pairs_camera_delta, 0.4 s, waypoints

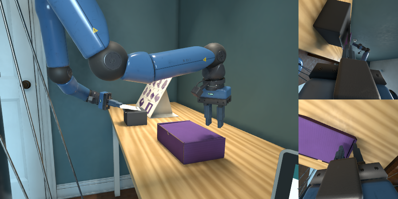R 221 77 685, 12 95 30, 77 11 -63, 30. L -165 30 1111, 90 24 -37, 16 -96 -23, 0. Base. Camera 309, 0 -99 -16

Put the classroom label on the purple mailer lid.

R: position x=+0 y=+0 z=+0 | L: position x=+13 y=-44 z=-14 rotation rx=-0.3 ry=+0.1 rz=+0.0 grip=-1 | base forward=+0 left=+0 turn_left=+0.0
